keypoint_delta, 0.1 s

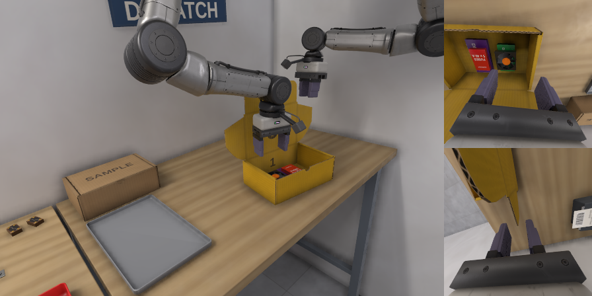R 285 221 953, -10 99 -12, -51 6 86, 30. L 122 325 743, -2 100 3, -93 0 -38, 69. Base. Camera 1321, -3 39 92, 100 6 0

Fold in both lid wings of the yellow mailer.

R500500500 L472470483495500517506500478 B500500500
